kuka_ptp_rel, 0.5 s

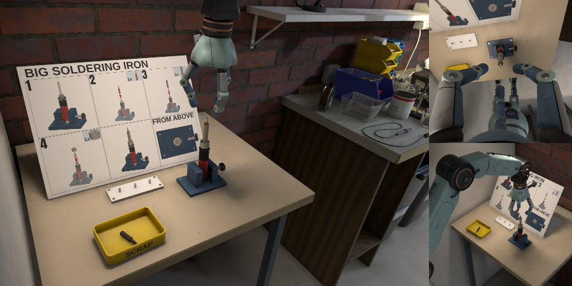R joints -6 27 83 -1 61 127, 547 59 226, 3 1 -100, -50 -86 -2, 50, tips 0 -33 147, 28 17 147, -29 16 147. Torso joints 271. Base. Camera -31 351 491, 76 -42 -49, -43 -90 9

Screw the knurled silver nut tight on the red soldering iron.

PTP_REL {A1 0.26, A2 -15.78, A3 23.20, A4 0.87, A5 -22.50, A6 -25.36}
GRIP(50.4)
